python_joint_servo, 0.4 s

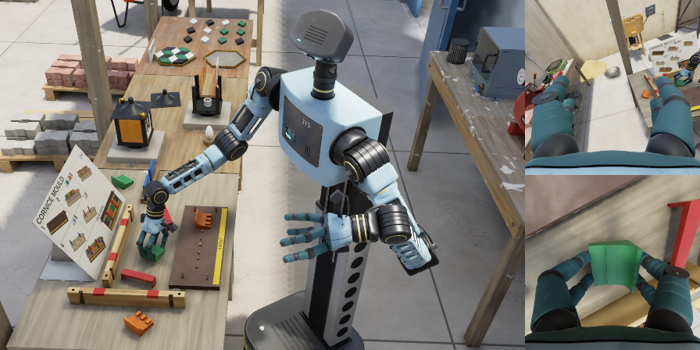R joints 20 16 -15 59 29 -62 -34, 526 -254 36, 23 16 -96, 79 55 27, 54, tips 19 -35 131, 19 36 131, -19 36 131, -19 -35 131. L joints -18 38 65 133 -75 76 -134, 388 368 579, 82 -52 -24, -57 -75 -33, 112, tips 19 66 131, 19 -66 131, -19 -66 131, -19 66 131. Torso joints 870. Base. Camera 856 1014 1368, -41 -67 -62, -87 50 3
right.servo_j([0.348, 0.271, -0.263, 1.028, 0.506, -1.087, -0.591])
right.gripper.move(0.054)
right.move_thumb(0.019, -0.035, 0.131)
right.move_index(0.019, 0.036, 0.131)
right.move_middle(-0.019, 0.036, 0.131)
right.move_ring(-0.019, -0.035, 0.131)
left.servo_j([-0.320, 0.665, 1.135, 2.329, -1.316, 1.320, -2.338])
left.gripper.move(0.112)
left.move_thumb(0.019, 0.066, 0.131)
left.move_index(0.019, -0.066, 0.131)
left.move_middle(-0.019, -0.066, 0.131)
left.move_ring(-0.019, 0.066, 0.131)
torso.move(0.870)
base.move(0.000, 0.000, 0.000)

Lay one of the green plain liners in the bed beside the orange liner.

right.servo_j([0.170, 0.295, -0.224, 1.401, 0.375, -1.224, -0.280])
right.gripper.move(0.040)
right.move_thumb(0.019, -0.019, 0.128)
right.move_index(0.019, 0.012, 0.126)
right.move_middle(-0.019, 0.013, 0.126)
right.move_ring(-0.019, -0.012, 0.126)
left.servo_j([-0.321, 0.664, 1.137, 2.330, -1.315, 1.321, -2.338])
